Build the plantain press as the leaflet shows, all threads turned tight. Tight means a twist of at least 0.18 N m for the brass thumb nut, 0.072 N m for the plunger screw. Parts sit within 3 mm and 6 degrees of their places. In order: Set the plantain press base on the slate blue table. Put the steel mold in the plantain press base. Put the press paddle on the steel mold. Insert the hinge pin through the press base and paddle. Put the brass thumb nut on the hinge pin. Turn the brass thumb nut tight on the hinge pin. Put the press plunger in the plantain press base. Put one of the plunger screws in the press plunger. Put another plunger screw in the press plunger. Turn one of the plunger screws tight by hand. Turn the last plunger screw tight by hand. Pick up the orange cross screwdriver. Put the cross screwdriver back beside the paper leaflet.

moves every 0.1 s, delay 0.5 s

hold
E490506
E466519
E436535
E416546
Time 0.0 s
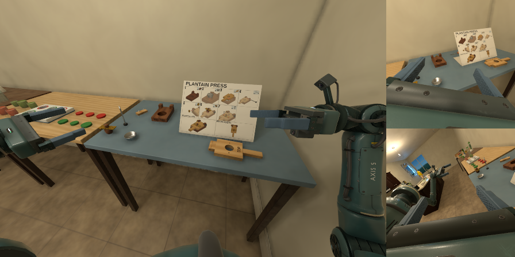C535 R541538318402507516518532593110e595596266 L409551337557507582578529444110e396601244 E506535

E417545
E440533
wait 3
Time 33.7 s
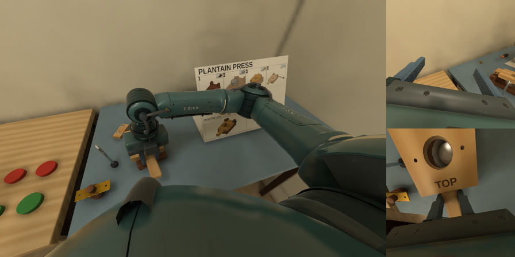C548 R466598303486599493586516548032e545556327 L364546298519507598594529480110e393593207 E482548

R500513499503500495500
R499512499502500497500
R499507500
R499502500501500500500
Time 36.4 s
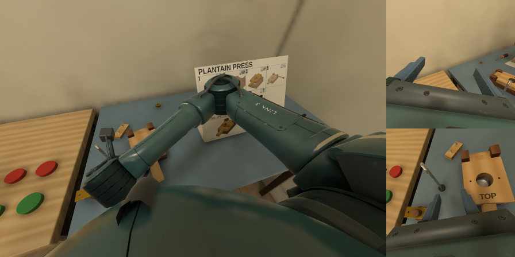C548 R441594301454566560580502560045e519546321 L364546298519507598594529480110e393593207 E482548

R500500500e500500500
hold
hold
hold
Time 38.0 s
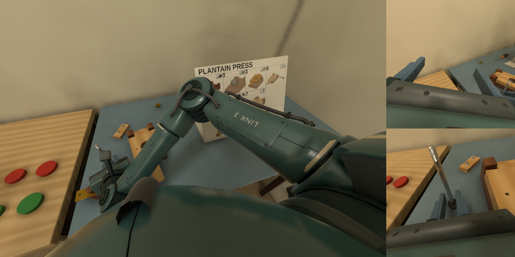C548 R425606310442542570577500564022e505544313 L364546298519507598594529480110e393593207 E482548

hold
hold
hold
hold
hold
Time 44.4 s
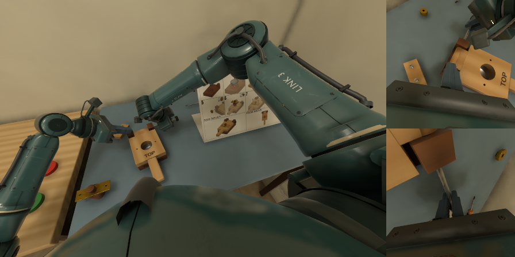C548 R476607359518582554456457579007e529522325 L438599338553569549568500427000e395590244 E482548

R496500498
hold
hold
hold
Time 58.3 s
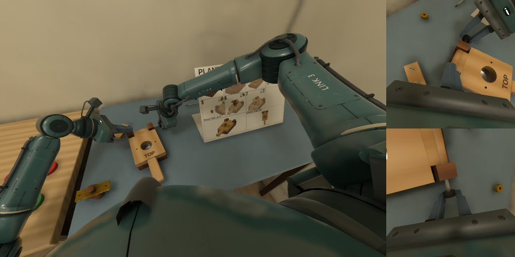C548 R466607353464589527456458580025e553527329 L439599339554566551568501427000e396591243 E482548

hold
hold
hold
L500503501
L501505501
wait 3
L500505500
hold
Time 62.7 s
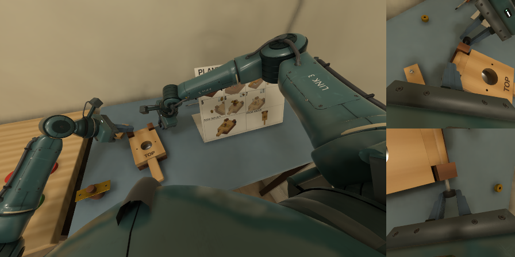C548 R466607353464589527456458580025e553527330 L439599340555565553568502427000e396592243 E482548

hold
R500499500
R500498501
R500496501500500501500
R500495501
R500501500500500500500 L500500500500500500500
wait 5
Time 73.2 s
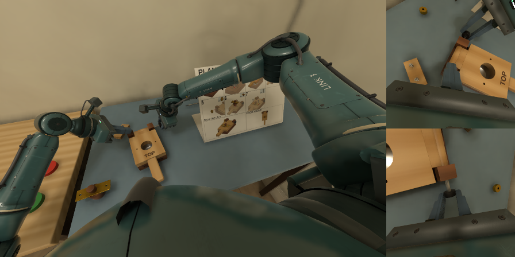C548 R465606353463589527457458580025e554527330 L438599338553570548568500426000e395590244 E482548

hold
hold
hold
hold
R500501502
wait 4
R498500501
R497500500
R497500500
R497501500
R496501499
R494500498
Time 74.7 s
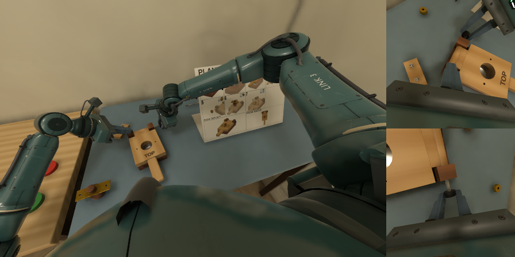C548 R465606353463589527457458580025e554527330 L438599338553570548568500426000e395590244 E482548

R494500498
R495501498
R495501498
R494500498
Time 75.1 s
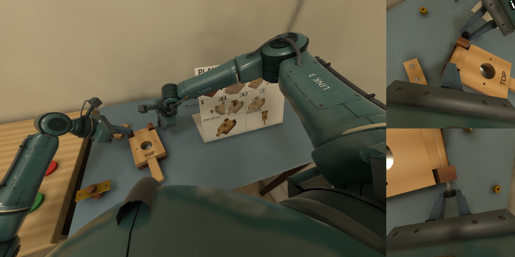C548 R464606353463589527457458580025e552527330 L438599338553570548568500426000e395590244 E482548

R494500498
R495500499
R498501500
hold
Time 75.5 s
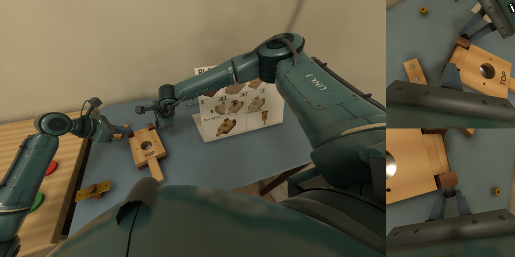C548 R462606351464589527457458580025e551527330 L438599338553570548568500426000e395590244 E482548

hold
hold
hold
hold
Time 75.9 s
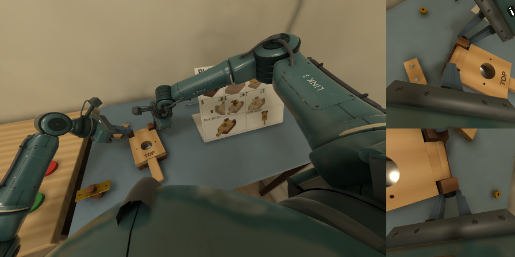C548 R460606350464589527457458580025e549527330 L438599338553570548568500426000e395590244 E482548

hold
L501493502499500500500
L500478506500498500510
L498464523502496500509
L497463539502495499515
L497464553503494499500
L498467557503493498519
L499473561503492498500
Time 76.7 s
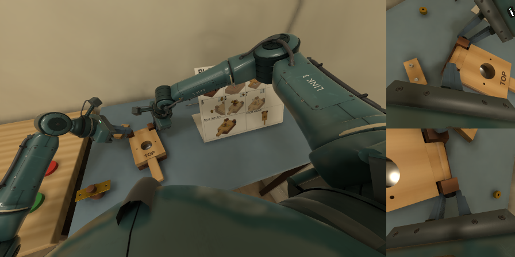C548 R460606350463589527457458580025e549527330 L438598337553570548568499426000e395590244 E482548

L502484562504491497516
L509507557505490497500
L515532547505489497514e526503515
L518550532504490498500e523515503
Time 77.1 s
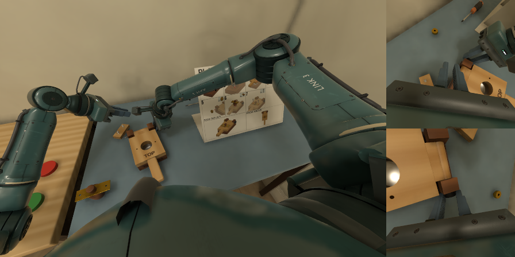C548 R460606350463589527457458580025e549527329 L437582355550568554573501432020e400580264 E482548

L519556521504491498506
L518553515504493498500
L514543513503495498500
L510530512
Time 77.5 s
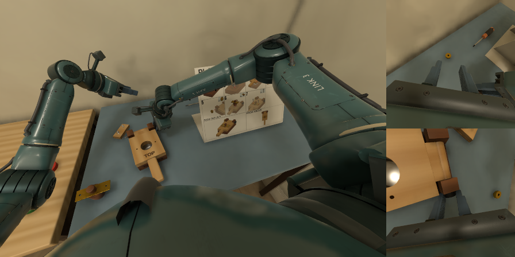C548 R460606350463589527457458580025e549527329 L440578377546564562580500440041e408574275 E482548

L507518511501498500500
L504507507
hold
hold
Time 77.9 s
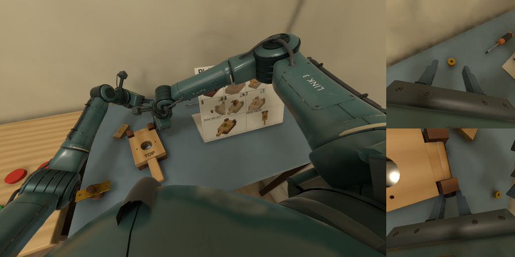C548 R460606350463589527457458580025e549527329 L448600388540558571587500451055e420582276 E482548

hold
hold
hold
hold
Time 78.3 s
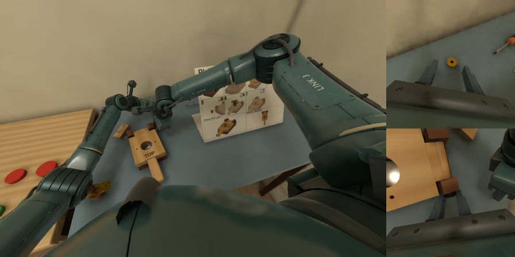C548 R460606350463589527457458580025e549527329 L451607392538557573588500453055e423582278 E482548

L505506507499500500492
L510512513499500500487
L511513515
L507511513
L504506508
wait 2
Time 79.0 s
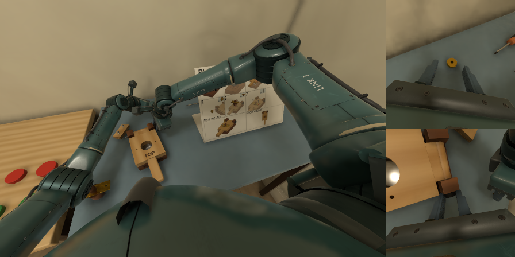C548 R460606350464589527457458580025e549527329 L452608393538558572589500453053e424581279 E482548

R499500500 L499500500500500500477
hold
hold
hold
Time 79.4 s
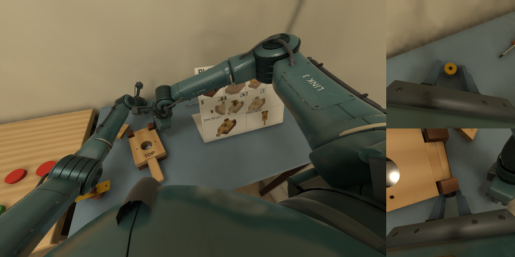C548 R460606350463589527457458580025e549527329 L456612398538558572588500453042e430576283 E482548

hold
hold
L500500500500500500492
hold
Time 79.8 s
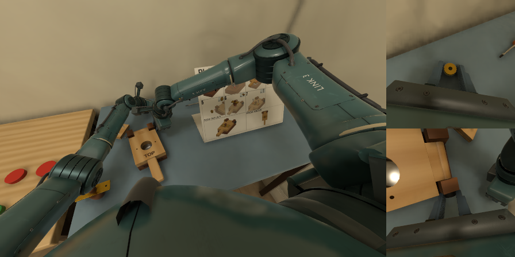C548 R460606350464589527457458580025e549527329 L456612398538558572588500453029e430576283 E482548

hold
L500489499
L499479497501503502500
L496475490505511509500
L493478482508520515500
L491480477510525519500e471502488
L491481477510526519500
L491482477510526519500
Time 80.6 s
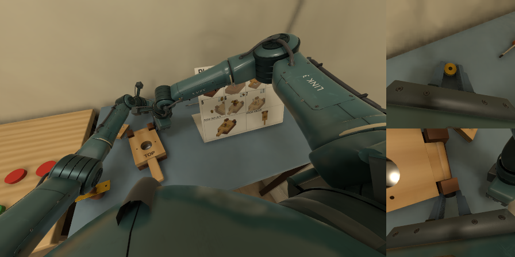C548 R460606350463589527457458580025e549527329 L455611398538558572588500453027e430576283 E482548

L491482477510526519500
L490482477511525519500
L490483477511525519500
L490485477511526518500
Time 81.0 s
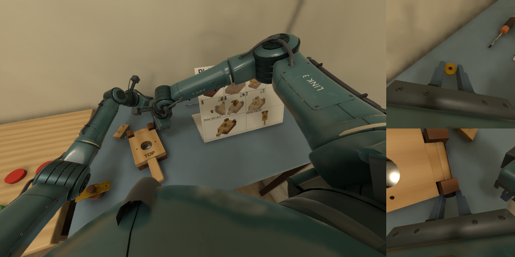C548 R460606350463589527457458580025e549527329 L452600390545558567569525432027e418577279 E482548

L490486477511526518500
L489488476512526518500
L489491476512526517500
L489494476512526516500
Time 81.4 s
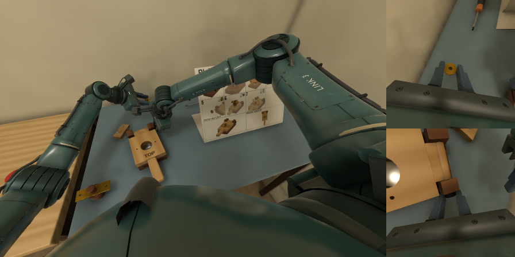C548 R460606350463589527457458580025e549527329 L448593382552561560536549420027e411576276 E482548

L490496477513526515500
L490499477514527514500
L490501477513527514500
L489503477514528513500
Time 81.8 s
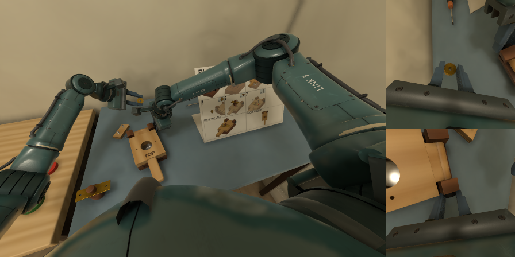C548 R460606350463589527457458580025e549527329 L444587372556565551491566426027e403573273 E482548

L489505477514528512500
L489508476515528511500
L489510476515528511500
L489513477514528510500
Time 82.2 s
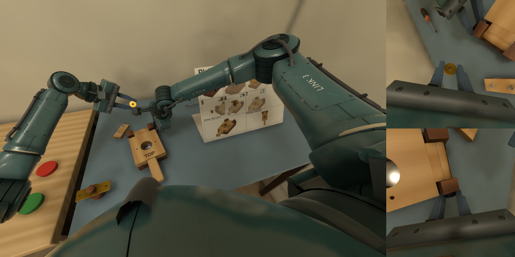C548 R460606350463589527457458580025e549527329 L439585362559568543452573451027e397572268 E482548

L489514477514529509500
L489515477514529509500
L489515476514529509500
L489515476515529509500
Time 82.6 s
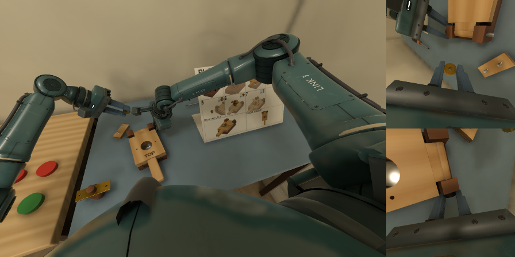C548 R460606350463589527457458580025e549527329 L434588351563571532426567497027e391573262 E482548

L489516477515529509500
L490515479513527508500
L492513481512524508500
L500509490508517505500
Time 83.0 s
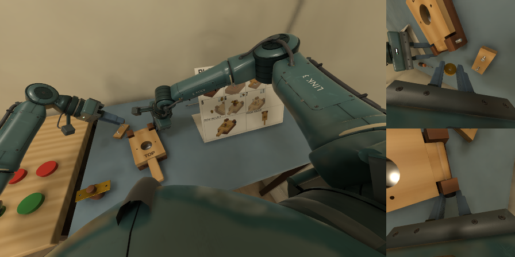C548 R460606350463589527457458580025e549527329 L429594341565573521426553542027e388574257 E482548

L507504500504509503500
L507501503
hold
hold
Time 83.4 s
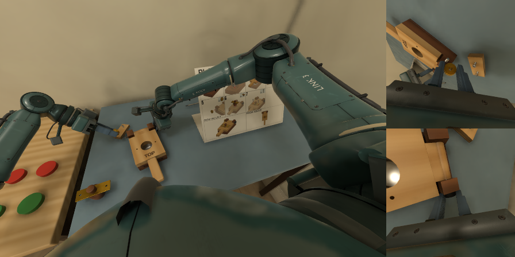C548 R460606350463589527457458580025e549527329 L424600332563577511446533577027e386574252 E482548

hold
hold
hold
hold
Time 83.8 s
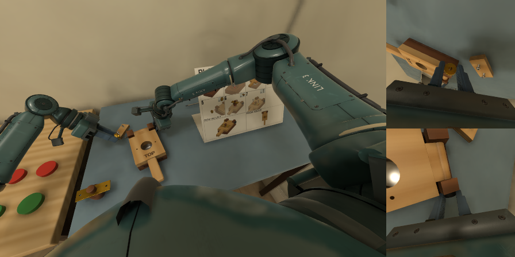C548 R460606350463589527457458580025e549527329 L426602330561579508454526585027e386575253 E482548

L502507500501501500500
L503512500501502500500
L505512501501502500500
L506507503
L505504502
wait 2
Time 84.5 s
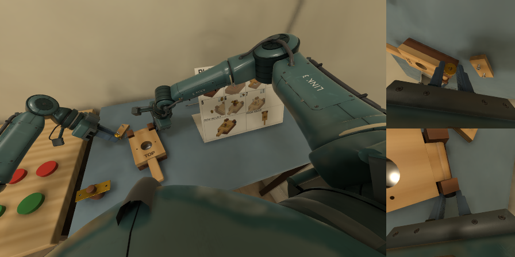C548 R460606350463589527457458580025e549527329 L426603331561579509455526585027e387575253 E482548

hold
hold
L501500500
L502500501499501499500e499497502
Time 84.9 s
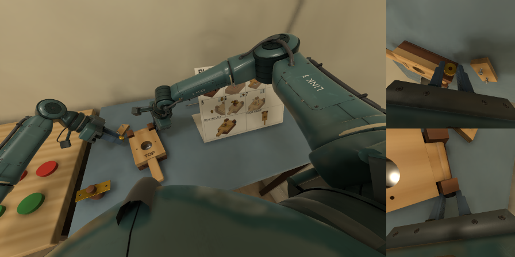C548 R460606350463589527457458580025e549527329 L429606331561579508456525586027e388577253 E482548

L503500502
L503499502
L503499502
L503500502
L503500502
L504500502
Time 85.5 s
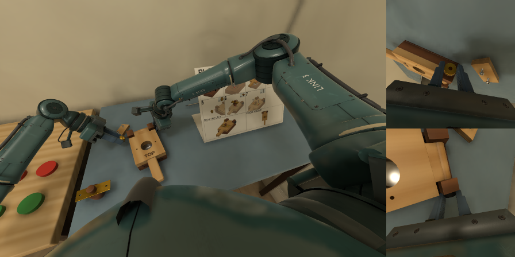C548 R460606350463589527457458580025e549527329 L429606331562578507457526586027e388576253 E482548

L503500502
hold
hold
R500501500493500496490 L500500501513500507504
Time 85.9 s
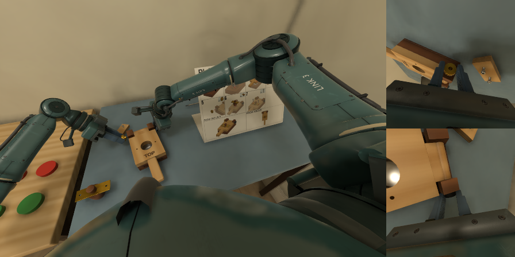C548 R460606350463589527457458580025e549527329 L431606332562578507457526586027e388576255 E482548

R500501500486500492500 L500500502526500514500
R500501499481500489500 L499501501536500520500
R500501499477501487500 L499500502542501523500
R501501498476501487500 L500499501544501524500
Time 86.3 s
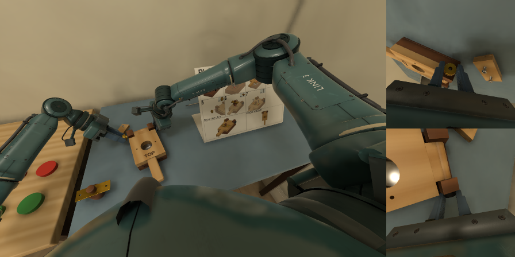C548 R460606350464589527457458580025e549527329 L431606333562578507457526586027e389576255 E482548

R501501498477501488500 L501498501542501523500
R501501498479501489500 L501497501538502521500
R500501498482501490500 L502497500532502518510
R499501498489501494500 L502499500521501511508
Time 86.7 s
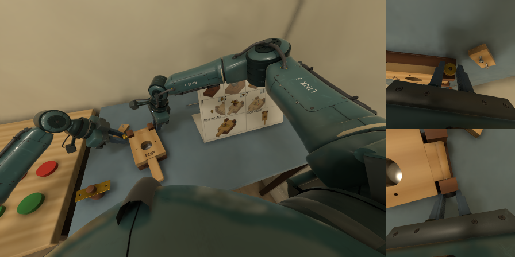C548 R460606350478597502452487587025e542531329 L431606334540578548456471585027e383579239 E482548

hold
hold
hold
hold
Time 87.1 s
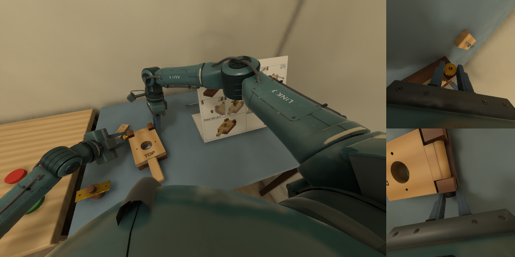C548 R461606349492596474453519586025e531537326 L431606334522553582471423558027e383583225 E482548

hold
R500501501504500502500 L499501500490500495500e493492510
R500501501509500504500 L498501500479500489500
R500501502513500507500 L498501501470499484500
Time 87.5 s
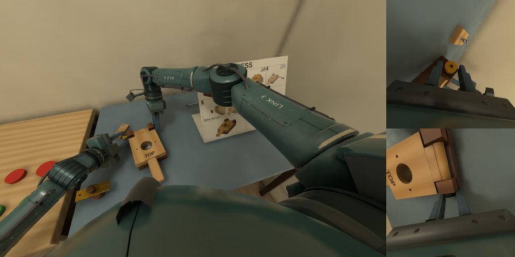C548 R460606349495595468454526585025e524540324 L431605334519544588476415547035e386588219 E482548

R500502502516500509500 L499503501463499480500
R500502502518500510500 L499503500458499477500e500487546
R499502503519500510500 L500502499456499475500
R499502503519500510500 L502501498455500475500
R499501503519500511500e518481501 L502500497455500475500
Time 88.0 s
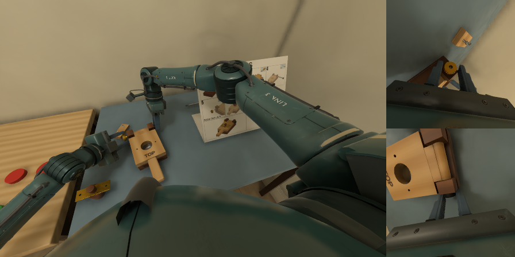C548 R460606349491597477453517587025e531537327 L431606334524558578468429562035e382582227 E482548

R500501502517500510500 L502500497457500477500
R500501502515500509500 L501501497462499480500
R500501502513500507500 L500501498467499483500
R499501501511500506500 L500501498472499486500
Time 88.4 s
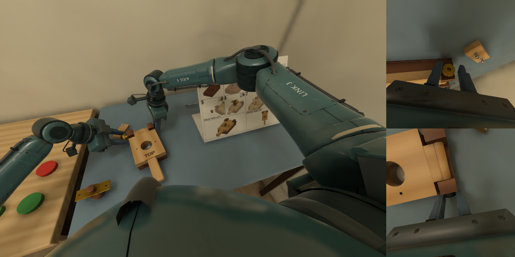C548 R460606350479598500453490588025e541531329 L430607334543580541454480587035e383578242 E482548

R499501501507500503500 L500500499483500491500
L499501499
hold
R500501501500500500500
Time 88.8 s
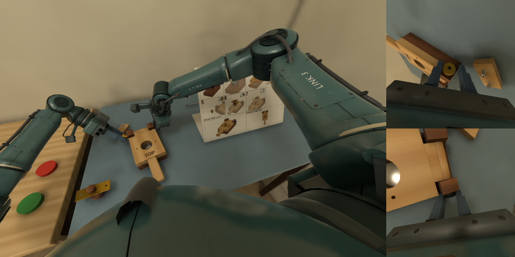C548 R460606350465591524456462581025e547525329 L431606333569572492460547579035e393573263 E482548

hold
hold
hold
hold
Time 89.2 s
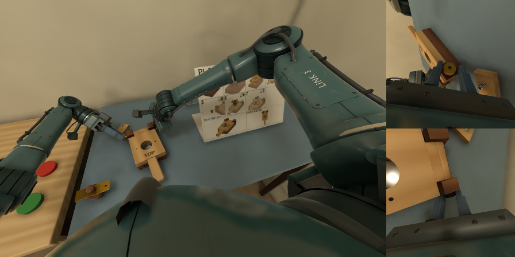C548 R460606350460585534459450576025e548524329 L432606333578557474468572562035e400570273 E482548

hold
L500501501
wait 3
R500502501495500497500 L500500500510499505486
R500502500491500495500 L500499499521499511500
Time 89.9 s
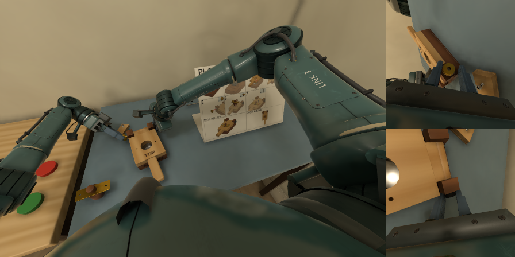C548 R460606350460585534459450576025e548524329 L431606333578557475468571563035e400570272 E482548

R500502500488501493500 L499500499529499516500
R501502500485501491500 L498502502533500519500
R501502500483501490500 L498503503538500522500
R501502500481501490500 L498502503542500524500
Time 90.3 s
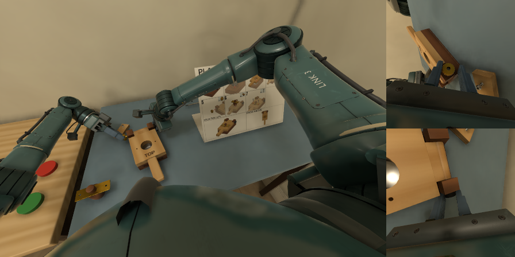C548 R460606350461587531458453578025e548524329 L431606333576561478466567566032e398571270 E482548

R501502499481501489500 L497502503544501525500
R501502499481500489500 L497502503544501525500
R500502499481500489500 L498501503542501524500
R500501499483501490500 L499501502538501522500
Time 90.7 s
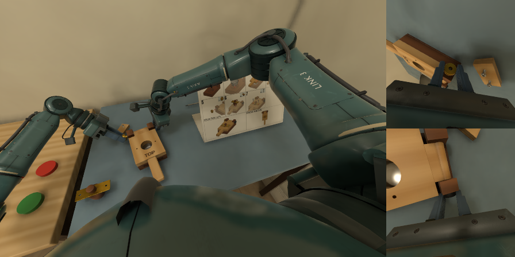C548 R460606350472595512454475585025e544526329 L431606333558580513454519587027e387576253 E482548

R500501499486501491500 L500500502533502519500
R500501499489501494500 L501500501525502514510
R500501500498501499500 L501501500504501503508
R499502501508500504500 L500502499481500491500
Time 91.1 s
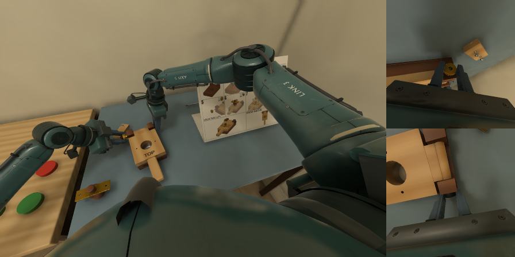C548 R460606350484598488452503588025e537532328 L430606334533573559457456579027e382579237 E482548

R499502502515500508500 L498502500466500482500
R500502502517500510500 L499503498460500478500
R500502502517500509500 L501501498462500479500
R500501501514500508500e518484504 L503500497467500481500
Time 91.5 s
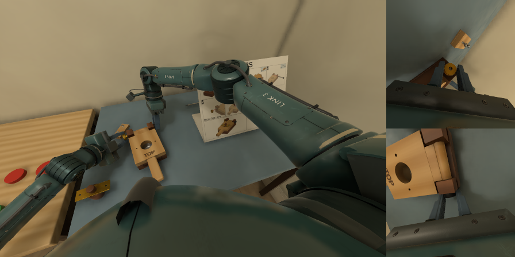C548 R460606349494595470454524585025e525538324 L430606335520548586471419552033e385585222 E482548

R500501501512500507500 L502501497471500483500
R499501501511500507500 L501500498472500485500
R499501502513500507500 L502500498470500484500
R499501502515500508500 L502500498465500481500
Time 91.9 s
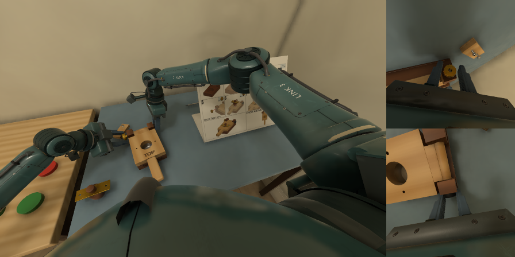C548 R460606350483598491452500588025e535533328 L430607334535575556456461581035e381578234 E482548

R500501502516500509500 L501500498463500480500
R500501502515500508500 L501499498464500480500
R500501501512500506500 L501499498472499485486
R500501500503500502500e498495499 L499500499492499496500
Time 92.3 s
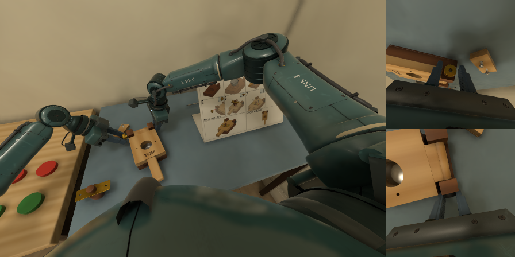C548 R460606350472595512454476585025e543525329 L431606333557581515454516587035e386574252 E482548

R500501500494500497500 L498502501513500508500
R500502500488501493500 L498502501527500516500
R500502500486501491500 L498502502534500519500
R501502500483501490500 L498502502539500521500
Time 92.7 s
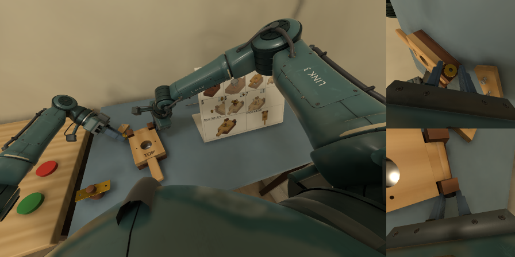C548 R460606350462588530457455579025e546521328 L432606332575563482464562569035e394572266 E482548

R501502499481501489500 L497502503542500524500
R501502499481501489500 L497501503544501525500
R500502499481501489500 L497500503544501525500
R500501499482501489500 L498500502542501524500
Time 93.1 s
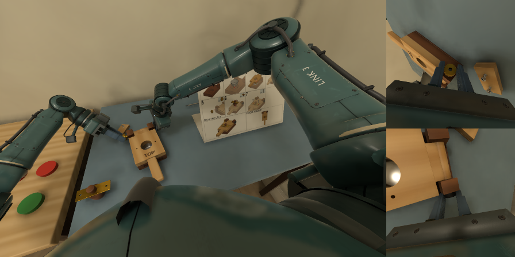C548 R460606350468593519455468583025e544522328 L431607333564577502456535583027e389574258 E482548

R500501499483501490500 L500499501538501521500
R501501499485501492500 L501499501534501519500
R500501499489501494500 L501499501526502515510
R500501500498501499500 L501500500505501503508
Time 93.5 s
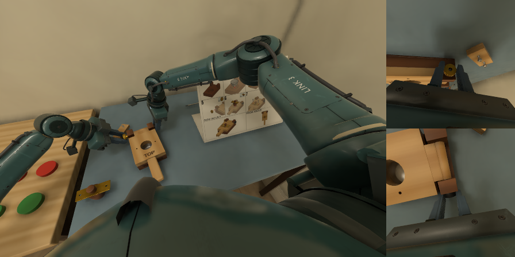C548 R460606350483598491452499588025e536530328 L430607334536576554455464582027e381577237 E482548

R499501501508500504500 L500502499482500490500
R500502502515500508500 L498502500467499483500e489480533
R500502502517500509500 L499503499461500479500
R500501502516500509500 L501501497463501479500e503491539
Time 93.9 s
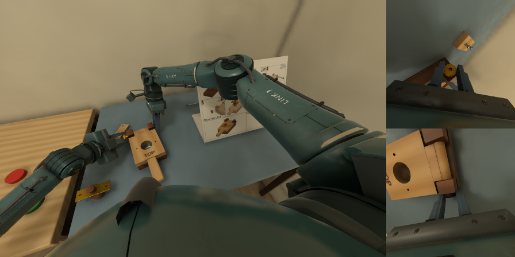C548 R461606350493596472453522586025e527536325 L430606335520552583469423556027e382582225 E482548

R500501502513500507500 L502500497468500482500
R500501501512500507500e514484501 L503500498471500483500
R500501501512500507500 L502500498472500484500
R500501502513500507500 L501500498470500483500
